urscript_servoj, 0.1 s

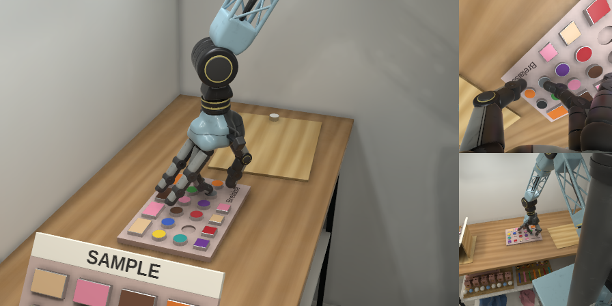R joints 6 45 11 106 -18 34 -15, 688 24 44, -5 -3 -100, 84 54 -6, 31, tips 0 -29 176, 30 125 157, 0 25 175, -30 122 159. Torso joints 533. Camera 584 1145 694, 7 -89 -46, -100 -9 3
servoj([0.0990, 0.7829, 0.1962, 1.8570, -0.3118, 0.5854, -0.2563])
rq_move(202)
set_thumb([0.000, -0.029, 0.176])
set_index([0.030, 0.125, 0.157])
set_middle([0.000, 0.025, 0.175])
set_ring([-0.030, 0.122, 0.159])
set_torso([0.533])

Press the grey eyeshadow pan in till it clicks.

servoj([0.0958, 0.7795, 0.1934, 1.8518, -0.3104, 0.6144, -0.2557])
rq_move(206)
set_thumb([0.000, -0.026, 0.175])
set_index([0.030, 0.121, 0.161])
set_middle([0.000, 0.026, 0.177])
set_ring([-0.030, 0.121, 0.160])
